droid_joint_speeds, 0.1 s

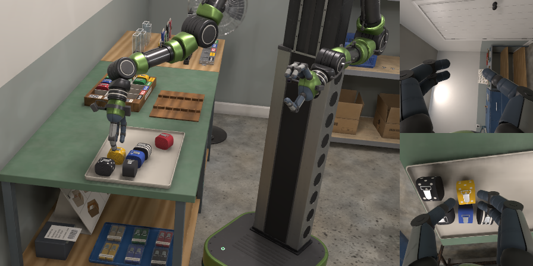R joints 6 28 55 30 -55 128, 679 -241 79, -1 -1 -100, -83 -56 2, 40, tips 0 -29 145, 12 28 147, -12 28 147. L joints 3 -41 136 2 -35 -10, 442 221 349, 99 -6 16, 17 11 -98, 55, tips 0 37 135, 12 -35 135, -12 -36 136. Torso joints 817. Base. Camera 1642 871 845, -70 -56 -44, -65 76 7

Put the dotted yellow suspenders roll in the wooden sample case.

[0.00, 0.01, -0.03, 0.00, 0.01, 0.00, 0.68, 0.000, 0.000, 0.000, 0.000, 0.000, 0.000, 0.000, 0.000, 0.000, 0.01, 0.01, -0.01, 0.02, -0.01, -0.02, 0.56, 0.000, 0.000, 0.000, 0.000, 0.000, 0.000, 0.000, 0.000, 0.000, 0.000, 0.000, 0.000, 0.00]
